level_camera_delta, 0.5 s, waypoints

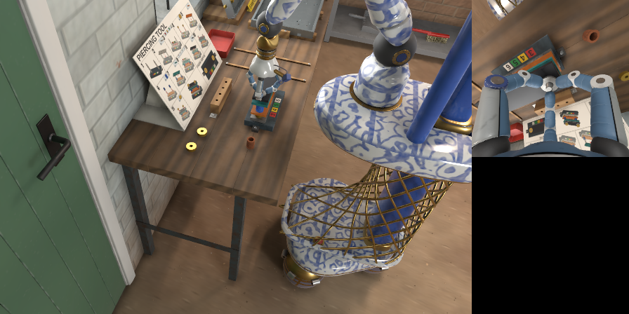R 124 852 1020, 0 100 -2, -97 0 -24, 23, tips 0 -21 132, 16 8 132, -17 9 132. Base. Camera 1745, 4 75 66, 100 -5 0

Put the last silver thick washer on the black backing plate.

R500504500500500500499t500499500i500500500m500501500 B500500500
